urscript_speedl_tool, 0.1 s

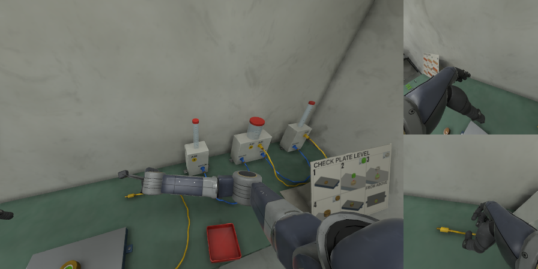R -263 586 385, -45 89 -2, -3 0 100, 17, tips 17 25 107, 17 70 107, 6 44 74, -10 40 66, -21 39 59. L -522 351 177, -2 87 49, 90 23 -37, 96, tips 15 12 123, 21 -106 124, 4 -106 125, -13 -107 122, -28 -104 102. Base. Camera 664, 0 61 80, 100 0 0

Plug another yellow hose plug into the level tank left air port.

speedl(in_tool([0.139, -0.033, 0.165, 0.25, 0.06, -0.49]), a=5) # right
rq_move(211) # right
set_thumb([0.000, 0.000, 0.000]) # right
set_index([0.000, 0.000, 0.000]) # right
set_middle([0.000, 0.000, 0.000]) # right
set_ring([0.000, 0.000, 0.000]) # right
set_little([0.000, 0.000, 0.000]) # right
speedl(in_tool([0.000, 0.000, 0.000, 0.00, 0.00, 0.00]), a=5) # left
rq_move(0) # left
set_thumb([0.000, 0.000, 0.000]) # left
set_index([0.000, 0.000, 0.000]) # left
set_middle([0.000, 0.000, 0.000]) # left
set_ring([0.000, 0.000, 0.000]) # left
set_little([0.000, 0.000, 0.000]) # left
set_base([0.000, 0.000, 0.00])
